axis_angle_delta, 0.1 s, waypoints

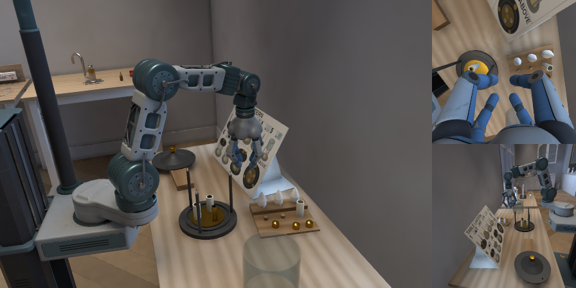R 536 56 221, -1 0 -100, 49 -87 -1, 39, tips 0 -29 158, 29 0 157, 0 29 157, -29 0 157. Base. Camera 307 -974 785, 12 90 -43, 99 -15 -5

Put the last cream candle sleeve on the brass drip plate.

position: 9.7 -2.5 -3.0; rotation: -0.04 -0.12 0.99 4.5; gripper: 3.8; thumb: 0.0 0.0 -0.1; index: 0.0 0.0 0.0; middle: 0.0 0.0 0.0; ring: 0.0 0.0 -0.1
base: 0.0 0.0 0.1
